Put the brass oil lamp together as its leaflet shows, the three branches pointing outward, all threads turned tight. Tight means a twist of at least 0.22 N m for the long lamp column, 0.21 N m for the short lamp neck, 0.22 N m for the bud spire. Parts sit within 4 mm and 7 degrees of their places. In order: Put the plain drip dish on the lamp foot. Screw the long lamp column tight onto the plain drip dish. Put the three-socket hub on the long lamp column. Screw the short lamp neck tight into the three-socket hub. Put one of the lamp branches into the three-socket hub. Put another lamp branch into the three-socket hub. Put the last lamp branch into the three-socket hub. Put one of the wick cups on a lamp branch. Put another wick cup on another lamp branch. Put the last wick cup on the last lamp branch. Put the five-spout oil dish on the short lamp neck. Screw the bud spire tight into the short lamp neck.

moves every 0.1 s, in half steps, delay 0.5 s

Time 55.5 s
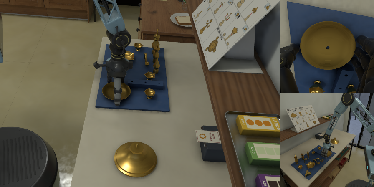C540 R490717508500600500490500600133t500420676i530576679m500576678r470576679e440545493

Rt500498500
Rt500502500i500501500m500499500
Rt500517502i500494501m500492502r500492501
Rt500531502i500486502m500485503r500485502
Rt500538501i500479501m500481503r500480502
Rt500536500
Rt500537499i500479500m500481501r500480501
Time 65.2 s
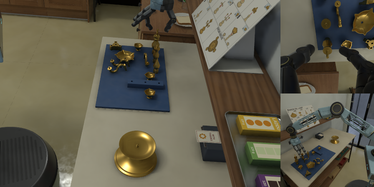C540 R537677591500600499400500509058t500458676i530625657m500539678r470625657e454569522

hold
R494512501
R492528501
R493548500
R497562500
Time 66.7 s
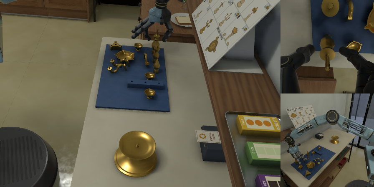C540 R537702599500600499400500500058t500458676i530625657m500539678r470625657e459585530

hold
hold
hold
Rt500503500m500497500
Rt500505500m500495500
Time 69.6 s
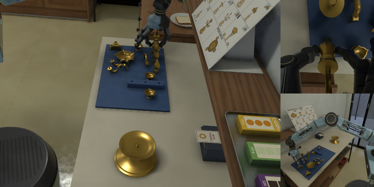C540 R537708599500600499400500500035t500470675i530603673m500528677r470603673e460588531

R500470500
R500462500
R497462500
R487460501
R474456498
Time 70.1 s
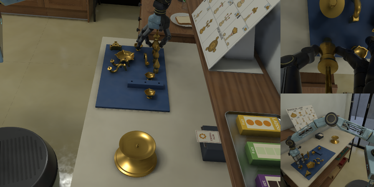C540 R538708599500600500400500500035t500470675i530595676m500528677r470596676e460588530

R450450498
R433446493e474426468
R431448469500502500500e471422454
R442456437e470422443
R464472407500504503500
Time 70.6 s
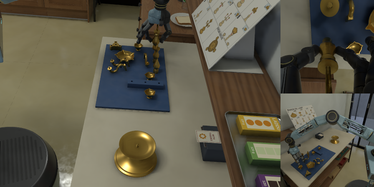C540 R537699599500600500400500500035t500470675i530595676m500528677r470596676e458582529

R484484387500504503500
R497494376500504503500
R498494377500506503500
R495492378
R497494376499504502500
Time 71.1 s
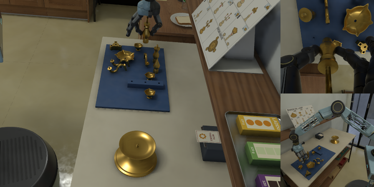C540 R521687593501600500400501501035t500470675i530595676m500528677r470596676e451562520

R497492376499506502500
R497494379499506502500
R497492379499504502500
R497494376499504502500
R497494376500506500500
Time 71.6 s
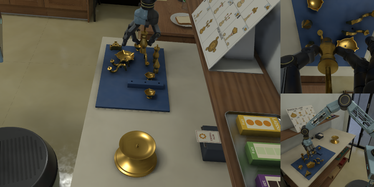C540 R519685558500600500400500505035t500470675i530595676m500528677r470596676e444550496

R497494379500506500500
R497494379499506502500
R497494379
R495494378499504502500
R495492378498506499500
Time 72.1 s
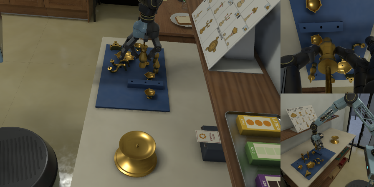C540 R518684525500600500401500510035t500470675i530595676m500528677r470596676e437545478

R497492379498506499500
R497494379499504502500
R497494379499504502500
R497494379500506500500
R496492380500506500500
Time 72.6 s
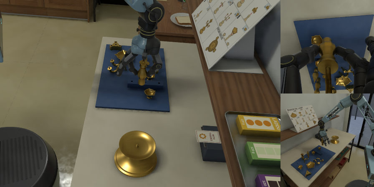C540 R517683496499600500401499514035t500470675i530595676m500528677r470596676e432543464

R497494379498504499500
R497496379498504499500
R496494380500506500500
R496494393
R497494409497504500500
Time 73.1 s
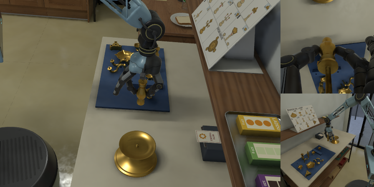C540 R515682460499600500402499520035t500470675i530595676m500528677r470596676e424544447

R497496436e490516470
R498494459498502499500e488516469
R498496479
hold
hold
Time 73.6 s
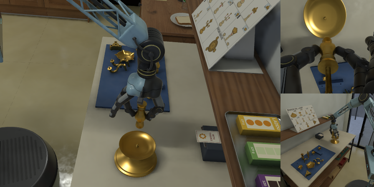C540 R514681432499600500403499523035t500470675i530595676m500528677r470596676e419548436

hold
hold
hold
hold
R499498502
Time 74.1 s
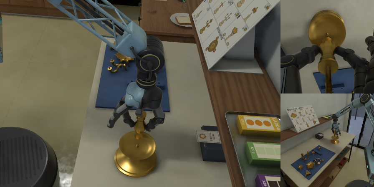C540 R514681421499600499403499524035t500470675i530595676m500528677r470596676e417551430

hold
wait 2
R495504489503500500500
R493512480e490516473
R493520480e489526465
R497522490e495522474
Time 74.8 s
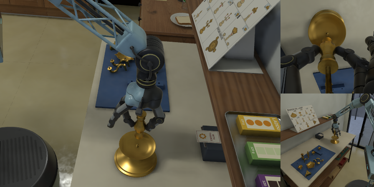C540 R514681422499600499403500524035t500470675i530595676m500528677r470596676e417551431

R498518499
R502512501
R500508500
R500508500
hold
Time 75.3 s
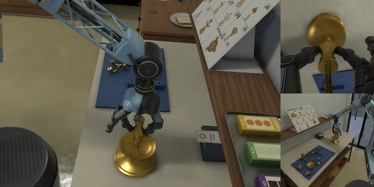C540 R513686418499600500403499525035t500470675i530595676m500528677r470596676e415556425

hold
hold
R499506502
R499512502501504498500
R500510500500528500500
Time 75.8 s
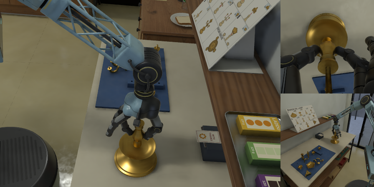C540 R513689418499600500403499525035t500470675i530595676m500528677r470596676e417557424

R500500500500556500500
R499498502500578500500
R499498502500590500500
R500498500499596502500
R500498500499596502500
R500498500500596500500
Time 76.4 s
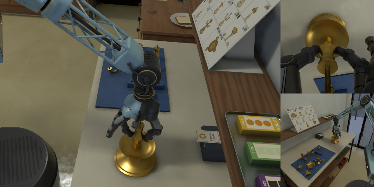C540 R513691418500600500405500532035t500470675i530595676m500528677r470596676e417558425

R500498500500598500500
R500498500500600500500
R500500500499600502500
R500498500500600503500
R500498500502600501500
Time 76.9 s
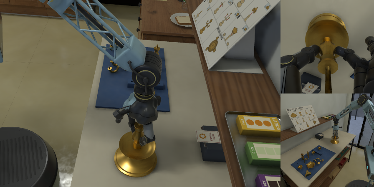C540 R513691418499600501467499594035t500470675i530595676m500528677r470596676e423552436

R498498499500600500500
R498500499499600502500
R498500499499600502500
R498498499499600502500
R498498499500602500500
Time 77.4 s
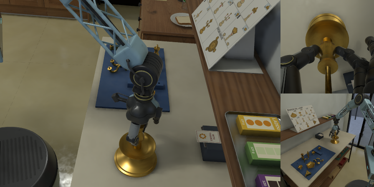C540 R513691418500600502556498583035t500470675i530595676m500528677r470596676e428550446

R498500499500602500500
R498500499500600503500
R498498499500600503500
R498498499499600502500
R498498499499600502500
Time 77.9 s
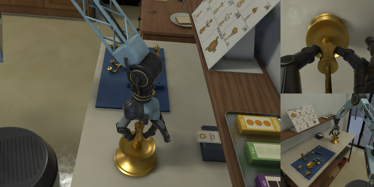C540 R513691418501600502600499503035t500470675i530595676m500528677r470596676e433548457

R497500498500598503500
R497500498502596501500
R497498498500596500500
R497498498500596503500
R498498499500596503500
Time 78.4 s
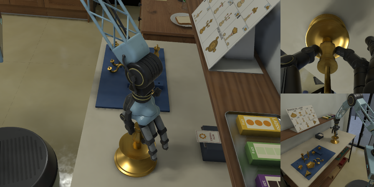C540 R513691418502600501568499427035t500470675i530595676m500528677r470596676e437548467

R498498499500596503500
R497498500500596500500
R498498499500594500500
R497498498502592501500
R498498499502592501500
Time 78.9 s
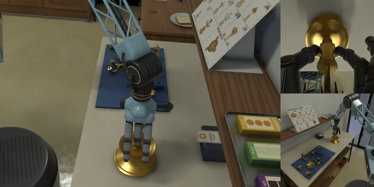C540 R513691418502600500476500403035t500470675i530595676m500528677r470596676e444552481

R498498499500592500500
R498498499499592502500
R498498499499592502500
R498498499500590500500
R498498499500582500500
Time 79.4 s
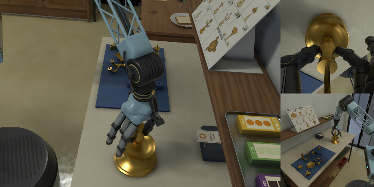C540 R513691418501600500410501457035t500470675i530595676m500528677r470596676e449558491

R498498499502570501500
R498498499500542500500
hold
hold
R498498499500500500500t500525491m500461483r500499500
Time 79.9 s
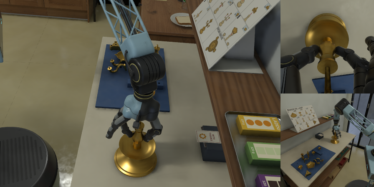C540 R513691418500600500405500532035t500470675i530595676m500528677r470596676e453563499

R498500499t500510497m500484495
Rt500499500m500500501r500501500
R498500499500496500500m500501500r500501500
R497500500500472500500t500499500
R497502500500444500500
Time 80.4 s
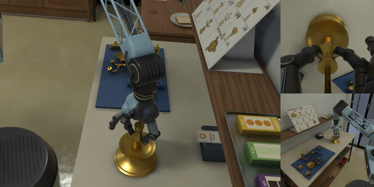C540 R513691418500600500422500562035t500470675i530595676m500528677r470595676e455566501

R499502502500424500500t500498500m500502500
R499500502500414500500t500495500i500508496m500506500r500508496
R499498502500410500500t500494500i500516491m500506500r500516491
R499498502501408498500t500494500i500517491r500521487
R497500500501408498500t500498500i500516490r500519487
R498500499501406498500i500513491r500513490
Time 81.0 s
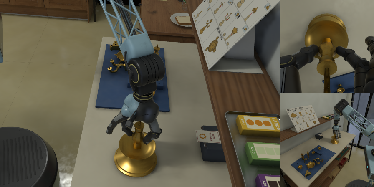C540 R513692418500600500405500531040t500467676i530595676m500530678r470596676e453563498

R498498499498406499500i500511491r500508493
R500498500498408499500i500508493
R500498500501408498500r500505496
R498500499501406498500
R500500497501404498500
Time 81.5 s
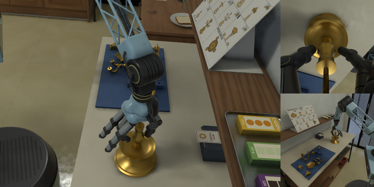C540 R513692418500600500410500456052t500461676i530614665m500536678r470618663e449557490

R500500500500404500500r500501499
R501500498500404500500
R501498498501404498500
R500498500501402498500
R500500500500402500500
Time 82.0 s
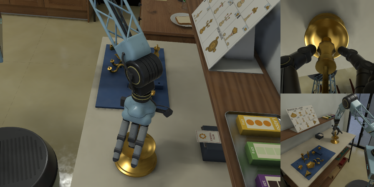C540 R512691418502600500486500401051t500461676i530624657m500536678r470625657e442551478

R500500500500404500500
R500500500501404498500
R500500500501402498500
R502500501500400500500
R502500501500400500500
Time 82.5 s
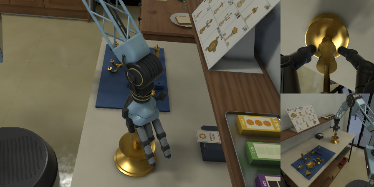C540 R513691418501600501570500429051t500461676i530624657m500536678r470624657e437549466

R500498500501400498500
R500498500501400498500
R502500501501398498500
R503502502500398500500
R500500500500400500500
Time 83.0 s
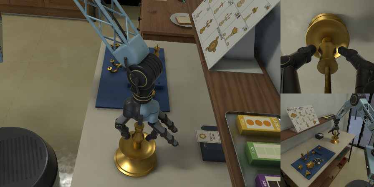C540 R513691418501600501600499504051t500461676i530624657m500536678r470624657e433548457

R499498502501402498500
R499498502501402498500
R502500501500404497500
R502502501498404499500
R499500502500404500500
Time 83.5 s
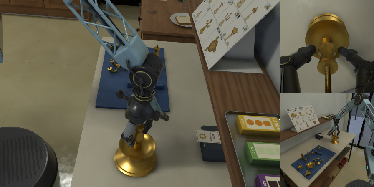C540 R513692418500600502555499584051t500461676i530624657m500536678r470624657e428550446

R499500502500402500500
R500500500501402498500
R499500502501404498500
R497500500500408500500
R499500502498420499500
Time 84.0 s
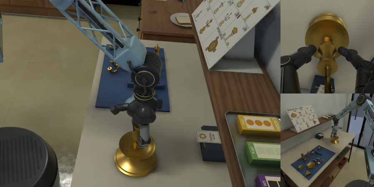C540 R513691418499600501467499594051t500461676i530624657m500536678r470624657e423553436

R499500502501440498500e480522463
R499500502501470498500
hold
hold
hold
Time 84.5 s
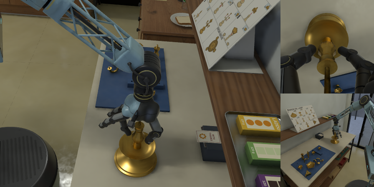C540 R513691418500600499404500528051t500461676i530624657m500536678r470624657e418558425

Rt500502500m500498500
R502500501t500505500m500495500
hold
Rt500505500m500496500
Rt500504500m500496500
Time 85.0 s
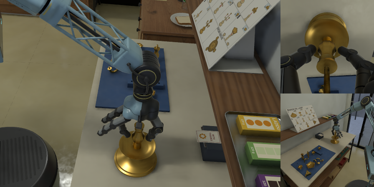C540 R513691418500600500401500514051t500461676i530624657m500536678r470624657e416559422

Rt500504500m500496500
Rt500504500m500496500
Rm500495499
Rt500515495i500496503m500477492r500496504
Rt500526490i500494505m500460482r500493506
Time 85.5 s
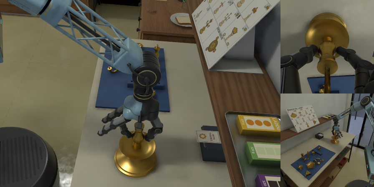C540 R513691418500600500401500515041t500467676i530624657m500531678r470624657e416560422

Rt500531487i500492506m500454477r500493506
Ri500492506r500492506
Rt500531487i500492506m500454477r500492506
Ri500492505r500492506
Ri500492505r500492505
Ri500492505r500492505
hold
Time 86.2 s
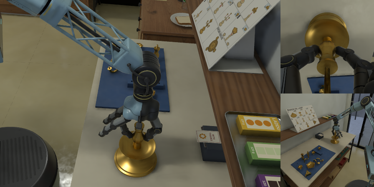C540 R513692418500600500401500515034t500470675i530619661m500528677r470619662e416560422

Ri500494504r500493504
R500498500500512500500i500493504
R500498500500538500500
R500498500500562500500i500493504r500497501
R500498500499582502500
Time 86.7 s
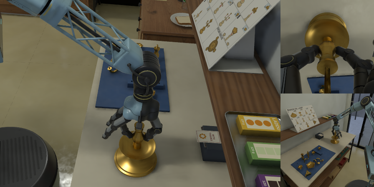C540 R513692418500600500401500515034t500470675i530607669m500528677r470607670e416560422

R500498500499592502500i500496502r500497501
R500498500500596500500r500496502e515484531
R499498502500596500500
R499498502502598501500
R499498502500600503500
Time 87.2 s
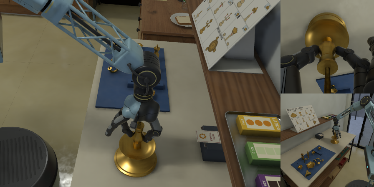C540 R513692418500600500408500539034t500470675i530599674m500528677r470600674e417558425

R499498502500600503500
R499498502500600500500
R499498502500600500500
R499498502502600501500
R499498502500600503500
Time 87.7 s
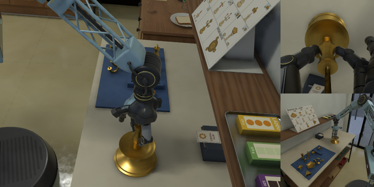C540 R513692418500600501481499598034t500470675i530594676m500527677r470595676e423553436

R499498502500600503500
R500498503500600500500
R500498503500600500500
R499498502500600500500
R500498503500600500500
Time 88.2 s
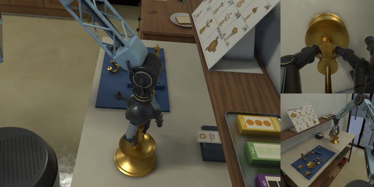C540 R513692418500600502568498573034t500470675i530595676m500528677r470595677e428550446

R500498503500600500500
R502498501500600503500
R502498501500600503500
R500498500500600500500
R500498500500600500500
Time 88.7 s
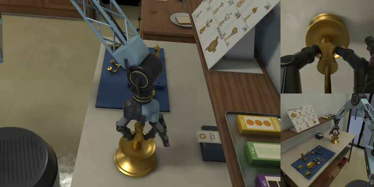C540 R513692417501600502600499497034t500470675i530595676m500527677r470595677e432549455

R500498500499600502500
R502498501500598503500e520508540
R500498500500598500500
R500498500500596500500
R500498500499596502500
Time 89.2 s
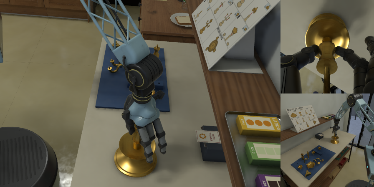C540 R513692418502600501549500413034t500470675i530595676m500527677r470595677e439549469

R500498500502596501500
R500498500502596501500
R500498500500596500500
R500498500499594502500
R498498499499592502500
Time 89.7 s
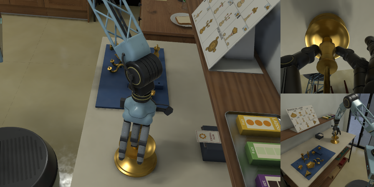C540 R513692418502600500461500408034t500470675i530595676m500527677r470595677e444552481

R500498497500592500500
R498498499500592500500
R498498499500586500500
R498498499499576502500
R498498499499558502500
